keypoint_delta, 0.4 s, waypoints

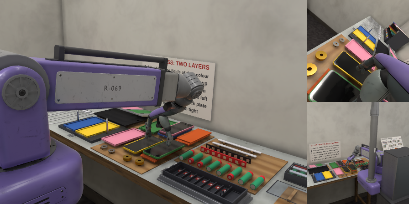R 24 378 907, -1 100 -1, -73 0 68, 78, tips 15 0 122, 24 92 122, 6 94 123, -8 31 78, -18 32 70. Base. Camera 1237, 1 27 96, 100 -2 0

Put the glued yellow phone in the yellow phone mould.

R442520530491500499497499492t500502500i500501500m500499500r499500500l501500501 B500500500
